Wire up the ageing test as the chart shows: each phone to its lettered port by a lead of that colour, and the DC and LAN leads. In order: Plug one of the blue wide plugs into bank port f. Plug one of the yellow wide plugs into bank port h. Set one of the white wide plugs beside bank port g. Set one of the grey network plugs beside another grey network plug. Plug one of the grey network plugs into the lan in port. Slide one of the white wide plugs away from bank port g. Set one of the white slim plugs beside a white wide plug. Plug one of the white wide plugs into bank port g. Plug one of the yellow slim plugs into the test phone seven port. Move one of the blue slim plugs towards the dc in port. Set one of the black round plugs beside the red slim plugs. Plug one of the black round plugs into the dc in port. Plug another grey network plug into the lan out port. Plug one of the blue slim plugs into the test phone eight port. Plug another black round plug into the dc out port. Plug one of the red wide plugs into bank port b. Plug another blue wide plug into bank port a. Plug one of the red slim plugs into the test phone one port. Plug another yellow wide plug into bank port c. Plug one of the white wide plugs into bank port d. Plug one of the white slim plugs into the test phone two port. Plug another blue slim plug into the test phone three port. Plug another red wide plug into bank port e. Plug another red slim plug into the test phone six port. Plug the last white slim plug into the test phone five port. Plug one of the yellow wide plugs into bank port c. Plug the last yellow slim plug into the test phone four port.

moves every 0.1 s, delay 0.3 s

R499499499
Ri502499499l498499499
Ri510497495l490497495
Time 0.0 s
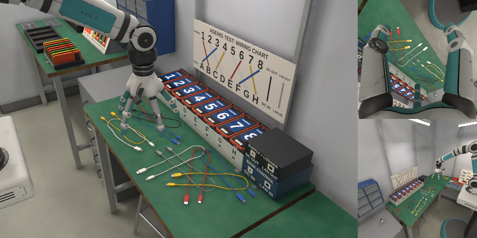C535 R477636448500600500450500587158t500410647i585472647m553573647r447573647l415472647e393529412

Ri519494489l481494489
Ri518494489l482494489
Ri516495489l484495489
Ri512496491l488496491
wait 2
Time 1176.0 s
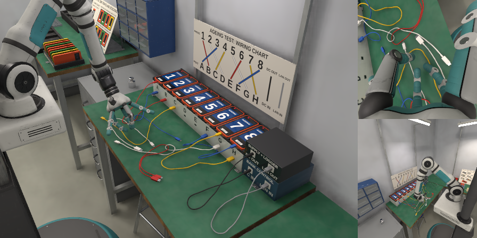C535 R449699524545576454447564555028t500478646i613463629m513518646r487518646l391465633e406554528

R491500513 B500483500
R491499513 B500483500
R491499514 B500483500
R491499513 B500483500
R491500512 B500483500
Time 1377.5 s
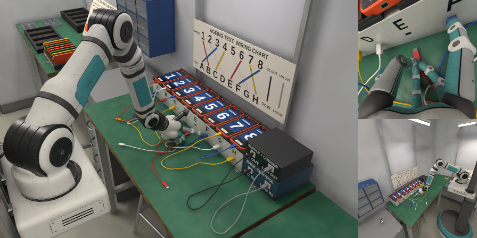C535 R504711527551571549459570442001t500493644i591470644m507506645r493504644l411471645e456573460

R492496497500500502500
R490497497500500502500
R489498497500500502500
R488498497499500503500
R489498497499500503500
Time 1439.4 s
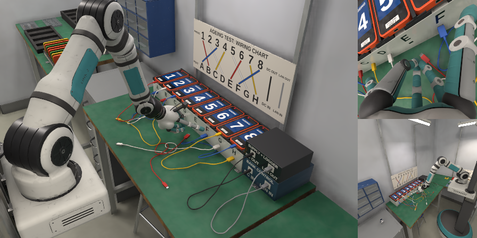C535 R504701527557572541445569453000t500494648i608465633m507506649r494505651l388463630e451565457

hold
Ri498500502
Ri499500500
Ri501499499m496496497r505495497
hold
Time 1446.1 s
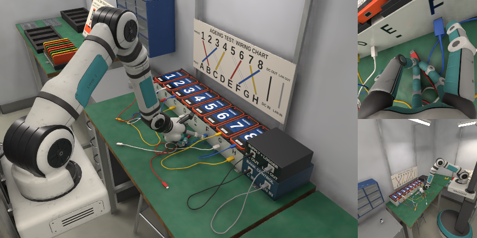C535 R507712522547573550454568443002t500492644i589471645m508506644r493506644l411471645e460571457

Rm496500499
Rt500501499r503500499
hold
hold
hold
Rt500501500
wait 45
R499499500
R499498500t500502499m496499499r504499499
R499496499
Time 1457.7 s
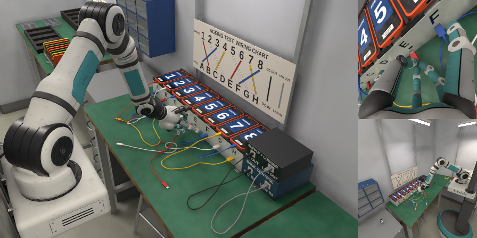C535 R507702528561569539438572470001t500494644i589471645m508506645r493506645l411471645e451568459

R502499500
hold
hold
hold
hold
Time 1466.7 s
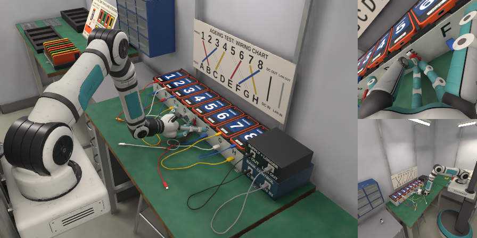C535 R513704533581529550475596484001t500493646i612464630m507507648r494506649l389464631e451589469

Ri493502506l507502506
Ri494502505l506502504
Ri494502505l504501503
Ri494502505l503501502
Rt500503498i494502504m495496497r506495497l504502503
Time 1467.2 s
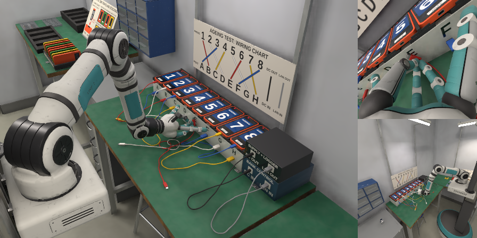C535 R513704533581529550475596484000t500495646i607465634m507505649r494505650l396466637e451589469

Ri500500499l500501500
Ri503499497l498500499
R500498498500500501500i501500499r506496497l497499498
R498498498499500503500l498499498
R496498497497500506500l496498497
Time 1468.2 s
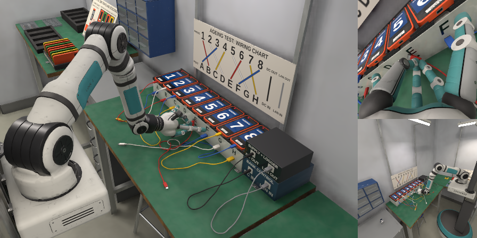C535 R511703532578540548466592479000t500494647i601468639m507505649r494505651l396466637e450584468

R494496494491500514500i503499497
R493496494491500515500i504499497
R494497494492500514500
R495498495493500511500
R496498497496500507500t500503498
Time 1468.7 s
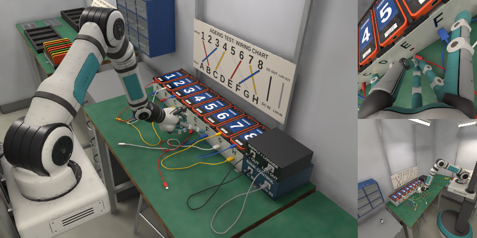C535 R507703529565565540445576465000t500494647i602467638m507505649r494505651l395466636e450572462

R498498498498500503500m495496497
hold
hold
Rr505496497
hold
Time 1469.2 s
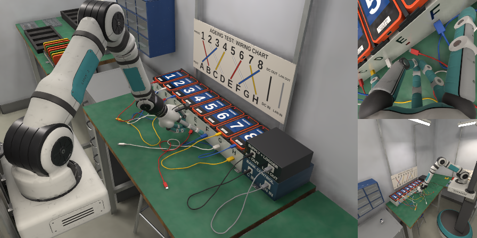C535 R505703528555577534435564459000t500494647i606466635m507505649r494505650l395466636e451567458

hold
R501499498i501500499m496497497l498499498
R503500498500499499500t500502499i503499498m497498497r503498497l496499497
R504501497500498498500t500496500i504499497m500503498r500503497
R504501497500497498500t500498500i507498494m499501498r501502497
R504501497501497498500t500495500m500503498r499504497l496499497
R505501497501498498500t500498500m499501499r500502498l496499497
R505501497500498498500t500496500m501504500r499504499l496499496
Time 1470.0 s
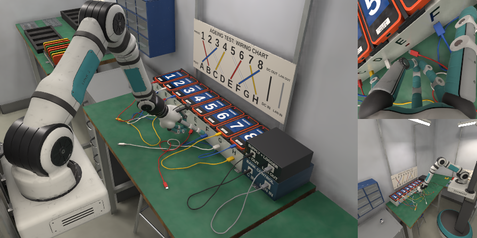C535 R506703527555576534437565458000t500493646i608465634m507506648r494505649l394465635e452567458

R504501498500497498500t500498500m500502500l497499497
R504501497500497498500t500495500m502505500r498504500l496499496
R505501497500498498500t500498500m500502500r499502500l497499497
R505501497500498498500t500496500m502504500r498504500l496499496
R504502497500498498500t500498500m501502500r499502500
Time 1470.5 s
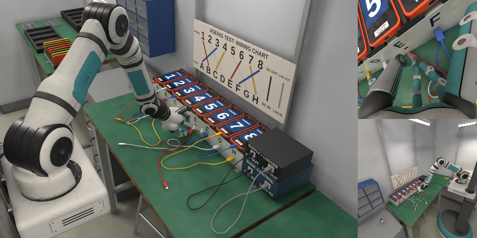C535 R509704527556574537441567455008t500488646i612464630m508509647r492510646l391465633e454569458

R504504497t500495500m503504500r497504500
R504506498t500493500m505506500r496506500l496498496
R503506499
R502506498t500499500m501502500r499501500
R501505498t500500501m500501500r500500501l499500499
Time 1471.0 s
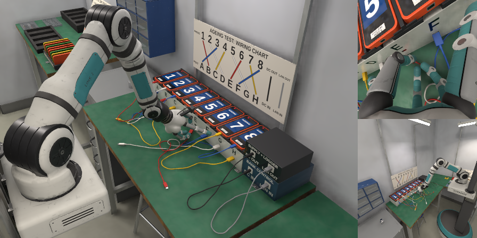C535 R511706526557572539445569453017t500483646i612464630m510513646r490514646l390465632e456570459

R500503498t500501500m499499500
R499502498t500501500
R499503498t500505498i499500501m498497499r502498499l501500500
R499503498t500508497i496501504m496496498r504497498l503501503
R499503498t500505498i493502506m497498499r503499499l506502505
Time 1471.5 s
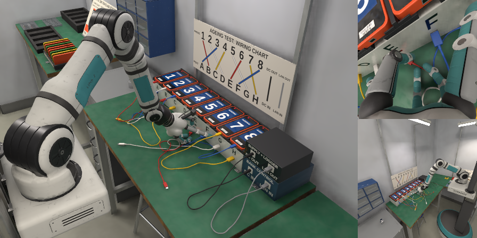C535 R512709525557572539445569453026t500478647i612464630m513517646r488516646l388464630e457573460

R499503498t500504498i493502506m497498499r503498499l506502504
R498503498t500501500i494502505m498500500r501500500l506502505
R498503498t500502499i494502504m497500499r502500499l506502505
R498503498t500500501m498502501r500502501l506502504
R498503498t500502499i497501502m497501500r501501500l503501503
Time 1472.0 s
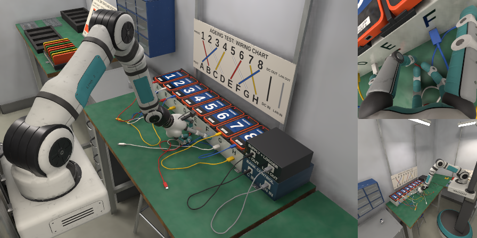C535 R512711525557572539445569453014t500485644i606465635m511511644r490511644l394466635e457574460

R498503498i494502504l502501502
Rt500501499r501502501l504502503
Rt500501500m496502500
R499502498500499499500t500501500l502501501
hold
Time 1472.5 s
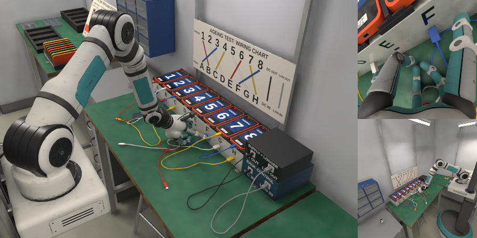C535 R511711524557572539445569453009t500488643i599468640m511508643r492508642l400467639e457574460

Rt500501500r501502501l501500500
Rt500501500l503501501
Rl504501502
Rt500501500m496502501r502502501l504501502
Rl504501502
Rt500501500
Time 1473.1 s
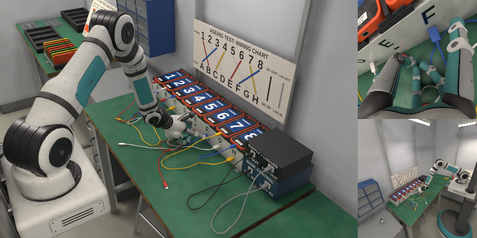C535 R511711524557572539446569452006t500490643i595469643m510506643r492506642l406469643e457574460

Rt500501500m496502500l503501501
Rt500501500r501502501
Rt500501500
Rm497502500
Rr502501500
Rt500501499
hold
Rt500501500r501501501
Rm497502500
hold
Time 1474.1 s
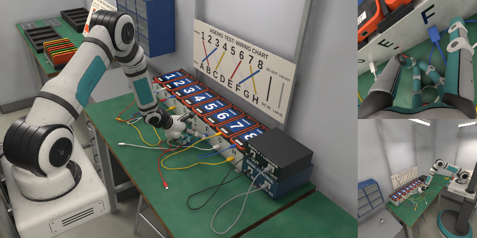C535 R511712524557572539446569452002t500492643i595469643m509505643r494506643l411471645e457574460

Rm496501500r501501500
hold
Rt500501499
hold
hold
Rt500501500
hold
hold
hold
Rr502501500
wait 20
R499500499
R498500498
R497499496
R495498494
R494497493
R493496493t500501499r502500500
R493495493t500496503i518494486m501505503r498505503l476492484
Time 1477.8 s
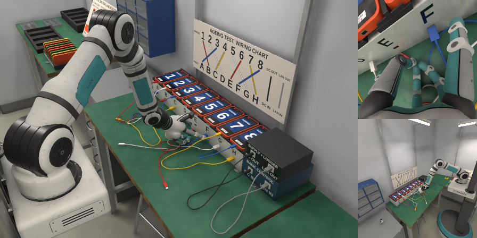C535 R510712524557572539446569452001t500492643i595469643m507505643r494506643l411471645e457574460

R492494492500499500500t500499503m499502503r501501503
R492495492500497500500t500500503
R491497491501495500500t500503501m497498501r503497501
R491498490500493500500t500504500m496496500r504495501
R490499489500492500500t500505500m495495501r505494501
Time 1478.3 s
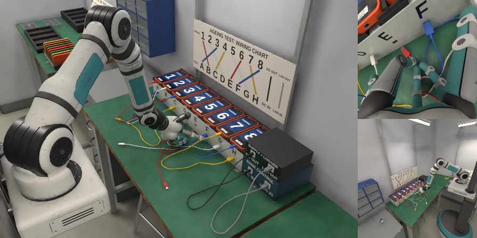C535 R506710520557572540446569452006t500490646i610464632m508509646r493509647l391464632e455571459

R491499491500493500500t500505500m494494501r506493500
R494498494500495500500t500506500m493493499r506494498
R497497497500497500500t500500499m499501496r501501496
R499497498t500494498m498500494r502500494
R501497500t500498499m497500496r502500496
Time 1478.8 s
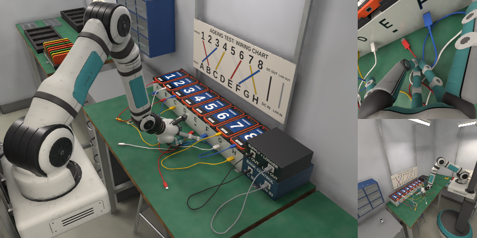C535 R502709516552572547453569446000t500494648i613463629m507506651r494506651l387463629e455568457

R502497501t500497499m499502498r500503498
R502496503t500500499r501502499
R502496504t500497499m501504499r500504499
R502496505t500498500m500502500r501502500
R503496505t500495500m502504500r499504500
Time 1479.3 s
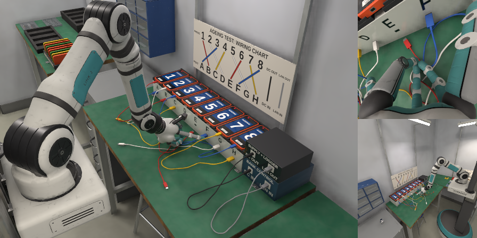C535 R502708516551572547454569445003t500491647i613463629m507507647r493507647l387463629e456567456

R503496505t500497500m501502500
R502496504t500495500m503505500r497505500
R501497502t500493500m504507500r495506500
Rt500493500m504506500r496506500
hold
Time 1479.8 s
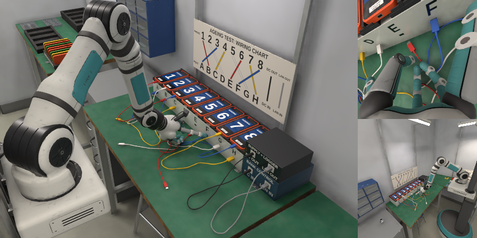C535 R503707520551572547454569445011t500486647i613463629m508511646r492511647l387463629e455566456

hold
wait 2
R503499502501501499500
R506500505502502497500
R508500508502503495500
R509501509502503494500t500501500
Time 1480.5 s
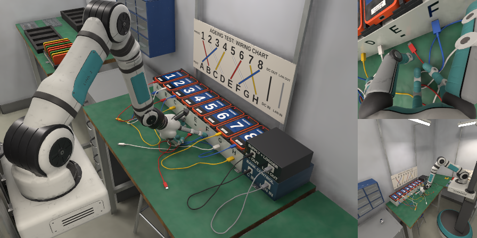C535 R503706520551572547454569445027t500478647i613463629m512517646r488517647l387463629e455566456

R509500510502503494500
R509501509501503495500
R507502507501502497500
R505504504
R503504502m499499500r500499500
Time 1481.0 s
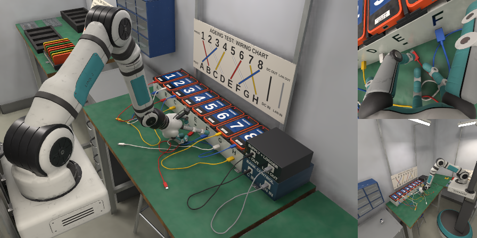C535 R508707525559566547457575449026t500479647i613463629m513517646r488517647l387463629e455571460

R501505501t500501500r501499500
R500504500t500503499i499500501m499498499r501499499l501500501
R500504499t500505498i495501504m498497498r502499499l504502503
R501504499t500506497i494502505m497496498r502499499l506502505
R501504499t500503499i494502505m498498499r500502501l506502505
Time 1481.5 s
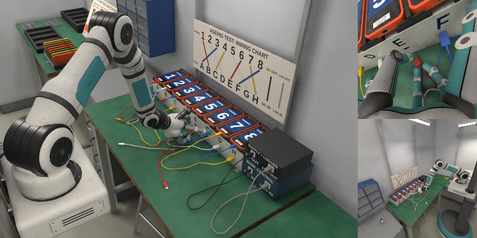C535 R511709528561564546458576451024t500480647i613463629m512517646r489514646l387463629e456575462

R500503498t500502499i494502505m498498499r500502501l506502505
R499503498i494502505m499500500r499504502l506502505
R499504497t500502500i494502504m499499500r500504502l506502504
R499504497t500500501i494502504l506502504
R499504497t500501500i494502504m499500500l506502504
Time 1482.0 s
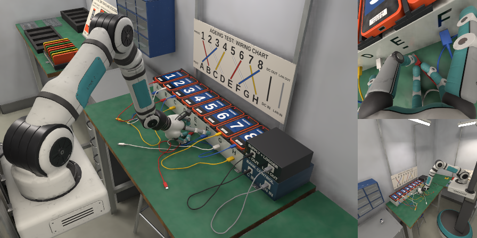C535 R511710528561564546458576451012t500485644i606465635m509513644r492508642l394466635e456576462

R499504497i494502504l506502504
Rt500502499m498500500r500505503l506502504
hold
Rt500502499i498501501l505502503
Rr500505502
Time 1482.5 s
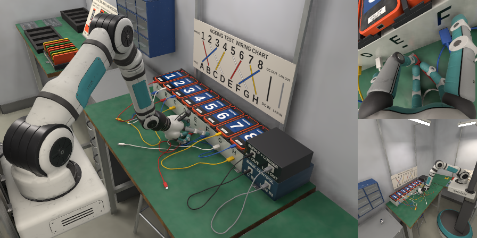C535 R510711528561564547458576451008t500487644i597468642m509510644r492505641l400467640e456577462

Rt500501500i498501501m499501500l505502503
R500503497i498501501l505502503
Ri498501501r500505503
Rt500501500i498501501
Rm499501501
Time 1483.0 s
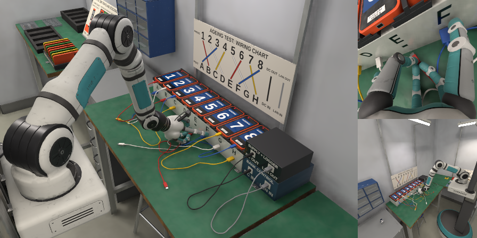C535 R510711528561564547458576451005t500489643i593470644m508509644r493504641l403468641e456577462

Ri498500501m498500501
Rr501505502
Rt500501500i499500500m498500500r501504502
hold
Rt500501500i499500500
Rt500501500m498500500r501504502
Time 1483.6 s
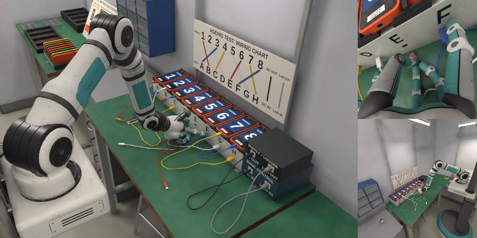C535 R510711528561564547458576451003t500490644i590471645m507508644r493504642l403468641e456577462

hold
Rt500502500
Rt500502499m498499499r502504501
Rr502503501
hold
hold
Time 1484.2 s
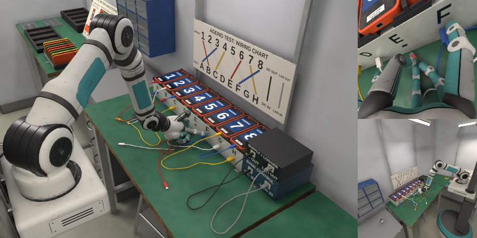C535 R510711528561564547458576451002t500491644i589471645m507508644r493504642l403468641e456577462

hold
hold
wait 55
R500501497
R499500496t500502499m498499499r502503501
R499498495
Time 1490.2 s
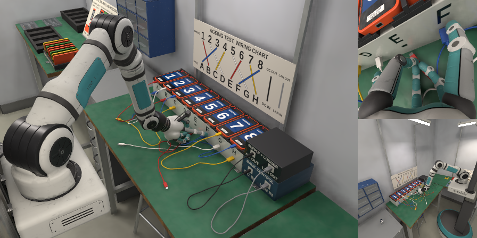C535 R510711528561564547458576451001t500491644i589470645m506507644r493503642l403467641e456577463

R498497495
R497497494500499501500t500502499m498498499
R495497493499499502500r502501500
R495498491499498503500t500496503i524493484m501503502r499505503l483496487
R494499491499498503500t500499503m499500502r501502503
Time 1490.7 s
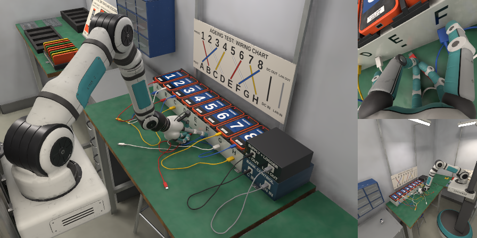C535 R510711527561564546458576451001t500492643i589471645m507508644r494505643l404467642e456576462

R494499491499498504500m498499502
R494499491499497504500t500503501m497497500r503498501
R496498492499498503500t500504500m495495501r504497501
R496499493500499503500t500505500m495494501r505496502
R497499496500499502500t500505500m494494500r505495501
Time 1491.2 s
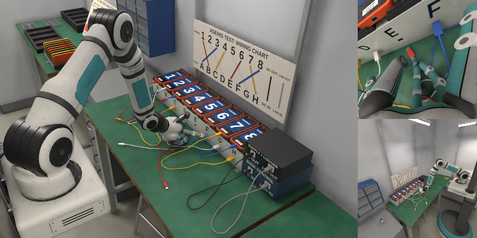C535 R506711523556569547455572448004t500491646i611464630m507508647r493507647l389463630e456573460

Rt500506500m494493497r506494498
Rt500507499m494495497r506495497
Rt500508495i499500501m493493496r507494496l501501501
Rt500511492i494502505m491491494r509491494l504502504
Rt500511492m490489493r510490493l506502505
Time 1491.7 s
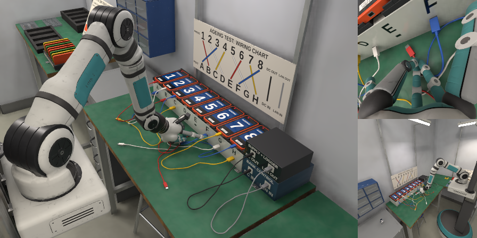C535 R505711521552571548453570447000t500494649i613464629m506505651r494505651l388463629e457571458

Ri494502505l506502505
Rt500511494i494502505m491490494l506502505
Ri494502505r509491494l506502505
Ri494502504l506502504
Ri494502504l506502504
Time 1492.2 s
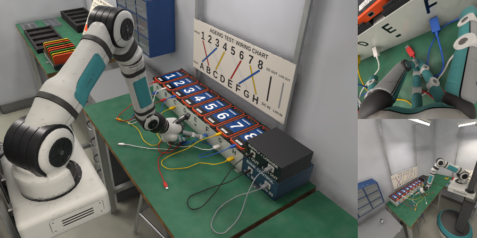C535 R505711521552571548453570447000t500495648i606466635m506504651r495504650l393465634e457571458

Ri494502504l506502504
Ri493502504l507502504
Rl507502504
Rl506502503
Ri497501501l505502503
